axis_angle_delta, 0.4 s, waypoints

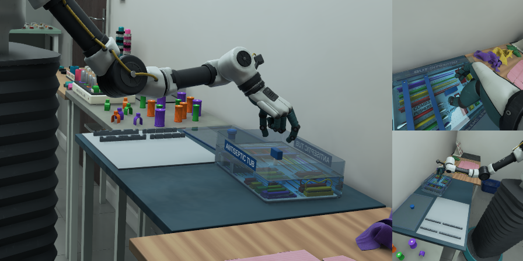R 578 -479 124, 26 7 -96, 29 -96 1, 54, tips 15 12 125, 24 81 125, 6 81 125, -10 41 65, -22 40 58. Base. Camera -784 -1488 542, 70 67 -24, 70 -71 6

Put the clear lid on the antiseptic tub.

position: 0.1 0.0 1.4; rotation: -0.20 0.34 0.92 29.2; thumb: 0.0 0.0 0.0; index: 0.0 0.0 0.0; middle: 0.0 0.1 0.0; ring: 0.0 0.0 0.0; little: 0.0 -0.1 0.1
